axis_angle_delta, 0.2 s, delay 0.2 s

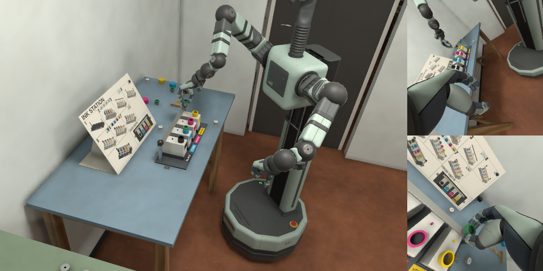R 497 -191 998, 0 0 -100, 70 -71 0, 20, tips 12 23 104, 20 55 105, 5 55 105, -8 35 49. L 454 429 1011, 0 0 -100, 0 100 0, 39, tips 13 -14 105, 20 -65 105, 5 -65 105, -8 -34 56. Base. Camera 1070 1144 1864, -37 -72 -59, -91 41 7

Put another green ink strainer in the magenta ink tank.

right position: 0.3 7.4 -1.7; rotation: 0.94 0.09 0.34 0.2; gripper: 0.5; thumb: 0.1 1.3 -0.4; index: -0.1 -0.6 -0.2; middle: 0.0 -0.8 -0.3; ring: 0.0 0.0 -0.1
left position: 0.0 0.0 0.0; gripper: 3.8; thumb: 0.0 0.0 0.0; index: 0.0 0.0 0.0; middle: 0.0 0.0 0.0; ring: 0.0 0.0 0.0
base: 0.0 0.0 0.0
